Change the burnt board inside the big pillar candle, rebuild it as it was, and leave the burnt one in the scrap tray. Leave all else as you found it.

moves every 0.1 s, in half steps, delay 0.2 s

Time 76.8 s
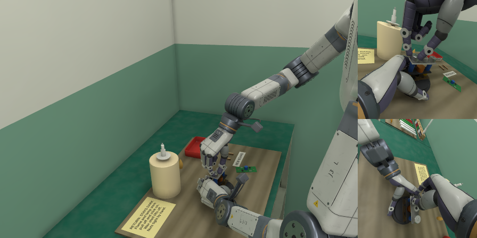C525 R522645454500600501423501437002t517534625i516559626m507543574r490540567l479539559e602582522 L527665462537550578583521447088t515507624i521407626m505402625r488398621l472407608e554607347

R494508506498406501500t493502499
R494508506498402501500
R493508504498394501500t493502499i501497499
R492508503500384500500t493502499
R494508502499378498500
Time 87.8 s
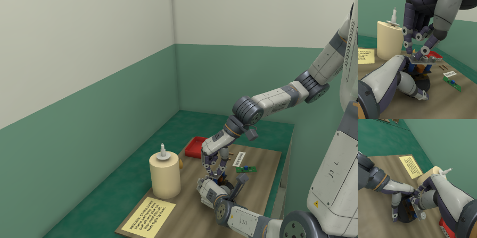C525 R522644454500600500405500469002t518535625i516559626m507543574r490540567l479539559e609592514 L527665462537550578583521447088t515507624i521407626m504401625r487398621l472407608e554607347

R497508507500404500500t493501500
R496508508500404500500t492502499e424428526 Lr501500500
R496508508500404500500i500498499e424446504
R493508507500396500500t492502499
R493508504498388501500
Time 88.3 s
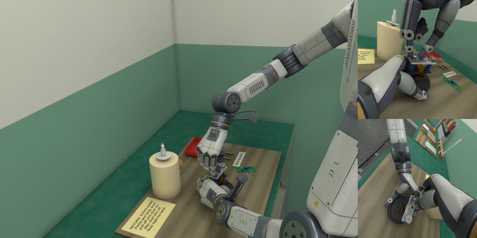C525 R522644455500600501459501409002t516534625i515560626m507543574r490540567l479539559e593574524 L526665462537550578582521447087t515507624i521407626m504401625r488398621l472407608e554607347

R492508503498380501500t493502499
R494508502498378501500
R494508499499376498500t494502499i501496499e405482417
R496508498499374498500e407476410
R495508496500372500500e415472407
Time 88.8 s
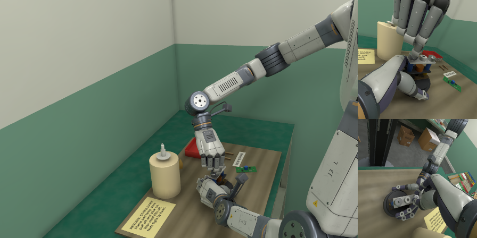C525 R522644456500600500552500414002t513535624i516560626m507543574r490540567l479539559e573571510 L526665462538550578582520447087t516507624i521407626m504401625r488398621l471407608e554607347

R497508495500374500500t496502499i500495498e427470411
R498508497499374498500t497502499e441472417
R499506496501376497500t498503499e453476428
R500506493501408497500
R500506493499452498500t499504500
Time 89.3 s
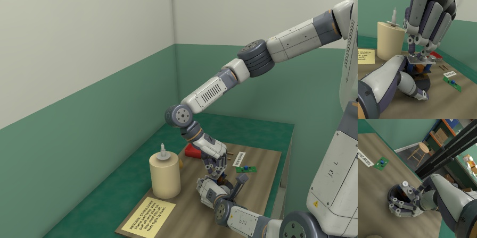C525 R521644456500600500600500501002t512534624i516559625m507543574r490540567l479539559e557564492 L526665462537550578582521447088t515507624i521407626m504401625r488398621l472407608e554607347

R501506494499486498500t499504500
hold
R503508493t499504499i500495499
R502506492t499494500i499505500
R502504492t499489500i499509500
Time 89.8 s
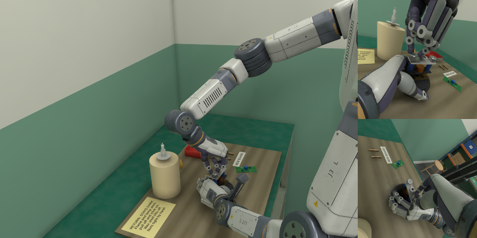C525 R521644456500600501598500521002t514535625i516559625m507543574r490540567l479539559e556563489 L527665462537550578582521447088t515508624i521407626m504401625r488398621l472407608e554607346

R503498493t499487499i499511499
R502486496t501492499i500509499
R500480500500512500500t502497500i500504500
R500486500498550501500i500500501
R500496500498588501500t501501500
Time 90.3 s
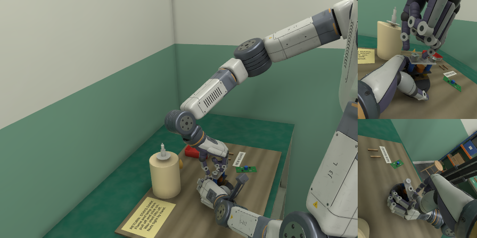C525 R521642455500600500598500520020t514523624i515571624m507543574r490540567l479539559e556562490 L527665462537550578583521447088t515508624i521407626m504402625r488398621l472407608e554607347

R501500502500610500500e537520557
R501500502499614498500t500501500
R501500502499614498500
R501500502498616501500e571520583
R500500500498616501500
